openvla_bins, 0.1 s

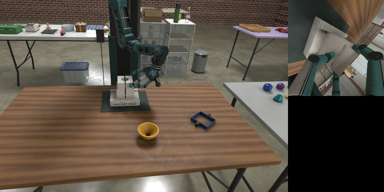R -55 -67 1054, -81 55 22, -58 -65 -50, 70, tips 0 -13 153, 50 29 153, -51 29 153. Base. Camera 623, 5 -84 -54

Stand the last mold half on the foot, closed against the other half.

127 128 128 128 128 128 95 128 128 128 128 128 128 128 128 128 128 128 128
